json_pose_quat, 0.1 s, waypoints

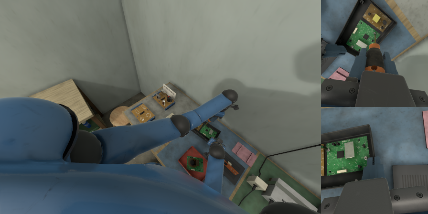R 445 -290 846, 62 -27 -74, -40 -92 0, 2. L 549 -212 969, 0 -1 -100, 100 4 0, 33. Base. Camera 98 21 1622, 54 17 -83, 30 -95 0
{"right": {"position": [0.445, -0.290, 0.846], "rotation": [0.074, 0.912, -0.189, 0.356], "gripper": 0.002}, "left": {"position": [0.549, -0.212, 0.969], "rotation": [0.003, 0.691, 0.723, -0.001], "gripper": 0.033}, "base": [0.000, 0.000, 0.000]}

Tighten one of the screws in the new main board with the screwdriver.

{"right": {"position": [0.444, -0.290, 0.846], "rotation": [0.070, 0.916, -0.185, 0.348], "gripper": 0.000}, "left": {"position": [0.549, -0.212, 0.964], "rotation": [0.003, 0.692, 0.722, -0.001], "gripper": 0.023}}
